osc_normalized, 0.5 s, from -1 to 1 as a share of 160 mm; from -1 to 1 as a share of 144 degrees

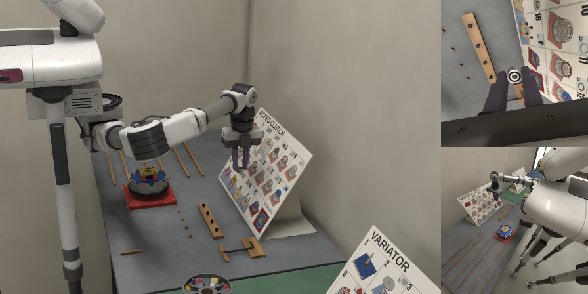R 633 -155 183, -1 -1 -100, 100 -2 -1, 20. Base. Camera 111 -1576 903, 28 87 -40, 95 -30 3

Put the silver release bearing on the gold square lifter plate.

[-0.053, 0.809, -0.119, 0.000, 0.000, 0.000, 1.00, 0.000, 0.000, 0.000]
